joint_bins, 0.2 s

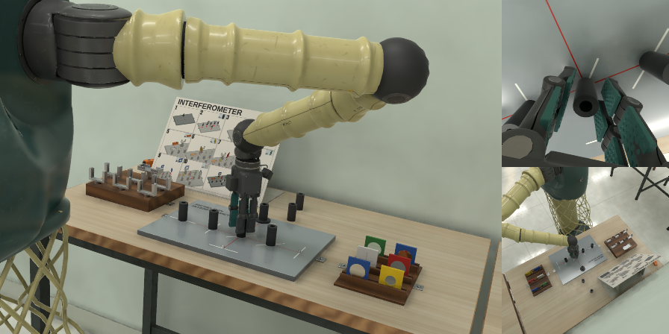R joints 96 72 53 124 73 63 -75, 532 -378 41, 0 0 -100, -77 -64 0, 34. Torso joints 821. Base. Camera -799 -733 590, 93 24 -28, 27 -96 9

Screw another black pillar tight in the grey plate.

131 127 124 128 129 127 52 78 128 128 128 128
